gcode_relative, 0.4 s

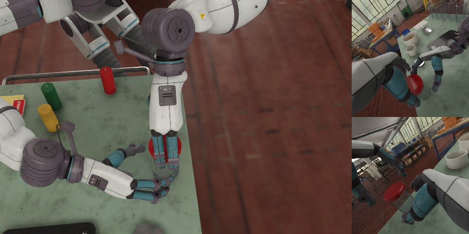R 554 -450 77, 19 86 -47, 98 -21 0, 90, tips 22 3 153, 30 114 155, 6 113 154. L 560 -413 159, -1 0 -100, -71 71 1, 97, tips 21 0 154, 30 -116 155, 6 -119 154. Camera 833 -713 845, -35 44 -83, 77 63 1

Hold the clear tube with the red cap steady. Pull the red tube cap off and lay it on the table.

T1 G91 G1 X5.9 Y27.6 Z-19.7 A0.0 B0.0 C0.0 S86.8
T1 M100 (thumb) 0.1 0.8 0.0
T1 M100 (index) -0.1 -1.9 0.0
T1 M100 (middle) 0.0 -1.5 0.0
T2 G91 G1 X0.2 Y-0.4 Z-20.8 A0.0 B0.0 C0.0 S91.9
T2 M100 (thumb) -0.2 14.7 -1.7
T2 M100 (index) 0.1 -7.6 -1.5
T2 M100 (middle) 0.0 -1.3 -0.2
